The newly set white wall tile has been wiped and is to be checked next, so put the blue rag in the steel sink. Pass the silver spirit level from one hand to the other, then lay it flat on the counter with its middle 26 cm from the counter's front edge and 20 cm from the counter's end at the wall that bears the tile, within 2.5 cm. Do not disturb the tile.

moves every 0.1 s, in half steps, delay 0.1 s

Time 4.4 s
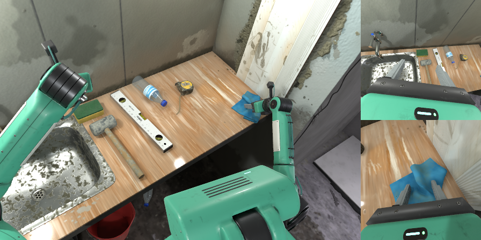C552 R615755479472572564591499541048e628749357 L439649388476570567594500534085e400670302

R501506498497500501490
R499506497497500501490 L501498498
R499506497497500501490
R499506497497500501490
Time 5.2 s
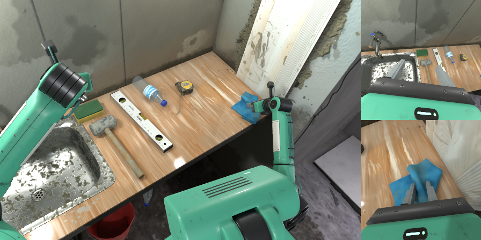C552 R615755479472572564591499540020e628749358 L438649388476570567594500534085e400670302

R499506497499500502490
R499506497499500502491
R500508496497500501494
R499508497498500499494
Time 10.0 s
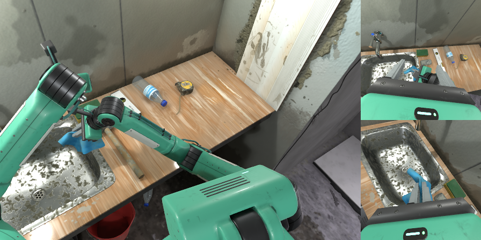C552 R427714391436576510480470593007e536731382 L438649388476570567594500534085e400670302

R409540453503488499500e445484469
R414550457504490500500e454486469
R424566463503492499500e462494465
R434578471503492499500e469502464
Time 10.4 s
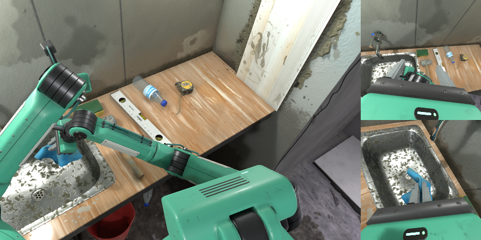C552 R406725380437577507472468590007e522727373 L438649388476570567594500534085e400670302

R453594483503494499500e484514470
R470602494500496500500e495520474
R485610505500498500500e506526479
R492610510500498500500
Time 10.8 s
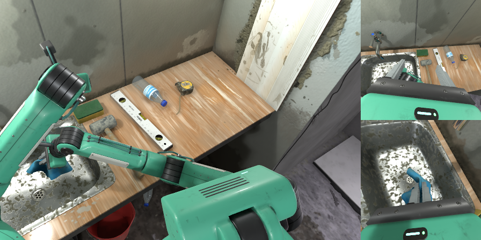C552 R397746378437578506469468589007e520731367 L438649388476570567594500534085e400670302

R498608510
R498600510
R499588508501500498500
R500574506e496502490
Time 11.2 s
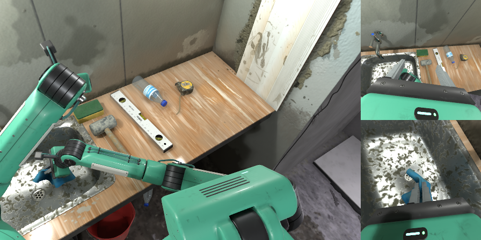C552 R396768380438578506468468589007e522736363 L438649388476570567594500534085e400670302

R500554504e493498495
R500538504500500500540
R502520501500500500540
R502506501500498500540
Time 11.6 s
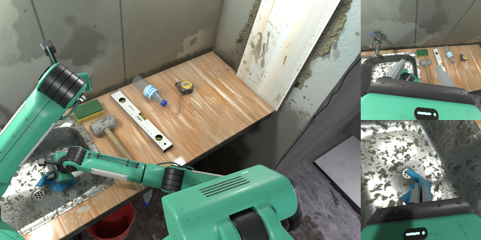C552 R396777381438578506468468589019e521736362 L438649388476570567594500534085e400670302

R503498499500498500540
R503498499500500500537
hold
hold
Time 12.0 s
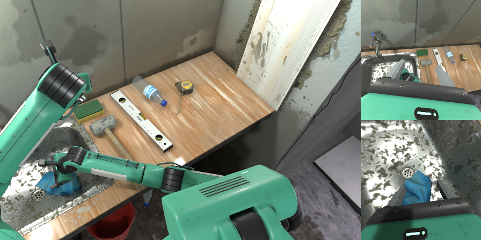C552 R396777381438579506468468589085e521736361 L438649388476570567594500534085e400670302

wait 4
R506496502
hold
hold
hold
R508470497
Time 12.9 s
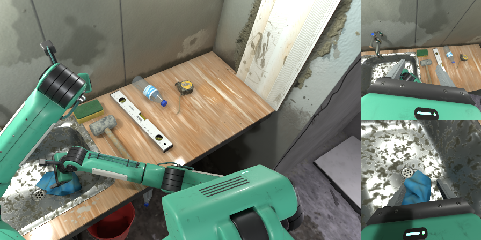C552 R396777382438579506468468589085e522736361 L438649388476570567594500534085e400670302

R515440495
R522410494499500502500
R526396495e510490528
R525388493499500502500e506482533
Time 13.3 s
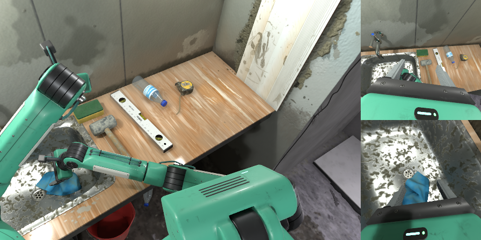C552 R398767381438578506468468589085e523736363 L438649388476570567594500534085e400670302

R526386493
R538390498499498502500
R550394505
R565408515499498502500e527490539
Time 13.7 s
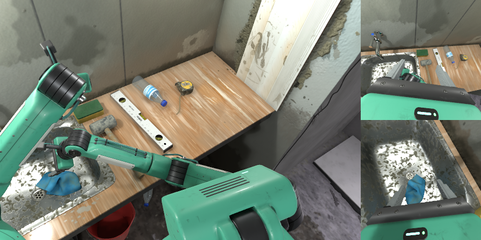C552 R405741380437577505468468589085e526733371 L438649388476570567594500534085e400670302

R577418523497498501500e538492544
R589432530497498501500e549500544
R594442534497496501500e555504540
R599452538496496500500e560506537
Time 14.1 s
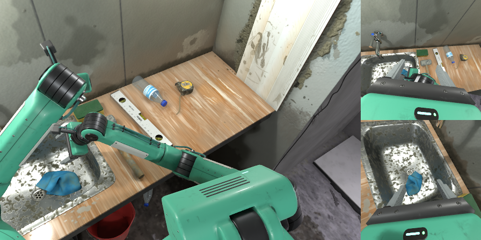C552 R419727384436576504468468589085e533733378 L438649388476570567594500534085e400670302

R600458540496496500500e563504536
R603464539496496500500e566506533
R604468542496496500500e570506530
R606472543496496500500e573504527
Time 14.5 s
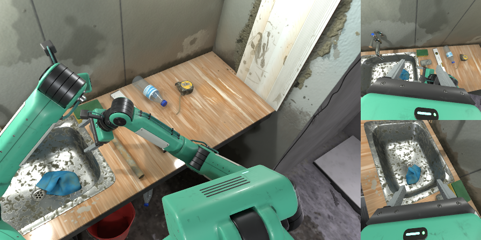C552 R442717393435576500465471589085e550735386 L438649388476570567594500534085e400670302

R605478545496496500500e574504525 L504502500
R605480545496496500500e575502524 L513522510498498499500e497492497
R605482545494496500500e576500520 L523546522498494499500e496478494
R605484545 L534568533498490499500e503484503
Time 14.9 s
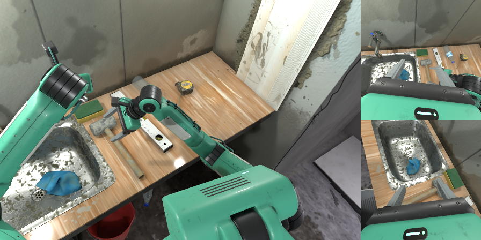C552 R463712402434575496463473589085e566736391 L440653389475571566594500535085e400668301

R607486545496496500500 L541582538498490499500
R607488545496496500500 L544592541496490499500
R604486546494496500500 L545592544496488499500
R603488544494496498500e592478513 L545592544496488499500
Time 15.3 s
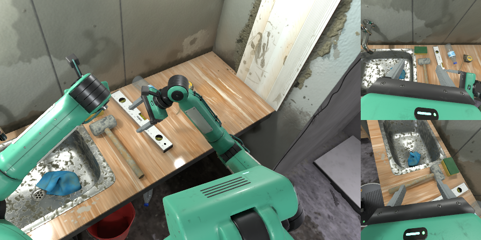C552 R482710410434575492462475589085e579736393 L447668397471572563591500541085e403670305

R605486545496496499500e604466516 L546592542497488497500
R605486545496496499500e603464511 L546592540497490497500
R603486544496496500500e605458508 L544592541498490499500
R601486543496496500500e596460502 L542590541498488499500
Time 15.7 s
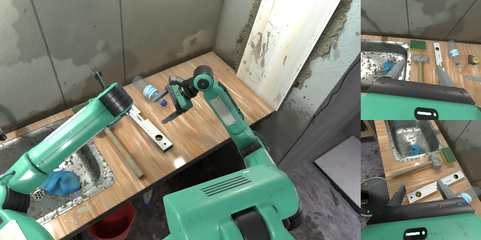C552 R504707420435575488459479589085e599730395 L456687407468575558587500549085e411679314

R603486544496498500500 L546590542498488499500
R600486540494498498500e577462492 L547588543499490497500e553524539
R595486538494496498500e580452494 L547590545499490497500e554510537
R582488533e563460493 L547586545499490497500
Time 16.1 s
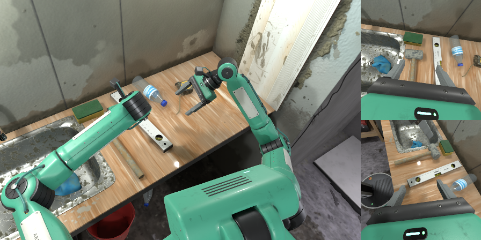C552 R526705429435574484457482589085e618723394 L466707416464576554583500556085e422686322

R569490528498498499500e542474493 L551582544498490499500
R552492521498498499500e536472495 L553576545498490499500
R540494514498498499500e538464496 L555568546500492500500e581512539
R522496505e524474499 L552552542502492501500e575494534
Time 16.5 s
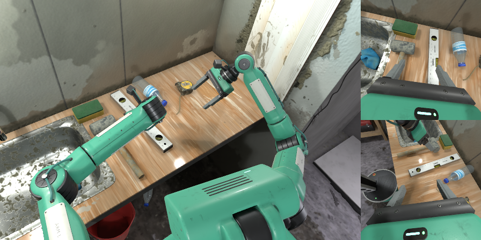C552 R541703436435574481455484588085e630715392 L476725426460577549578501562085e436691330

L546536536e570494530
L536526528503496499500
L527520519
L515510510
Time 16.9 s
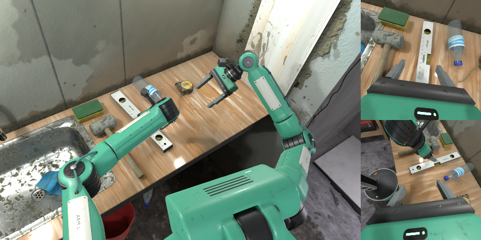C552 R544702437436574480455484588085e634712392 L486735435458577548575501566085e450690336

L506502502502500501500
hold
L500496496
hold
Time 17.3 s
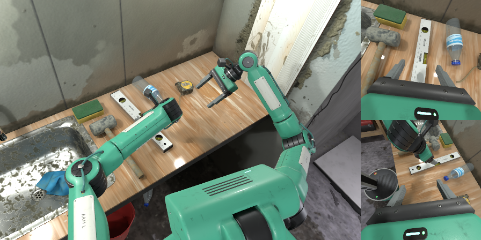C552 R544702436436574480455484588085e634712392 L488736437457577548575500566085e453691337

hold
hold
R498500495
hold
R498498495
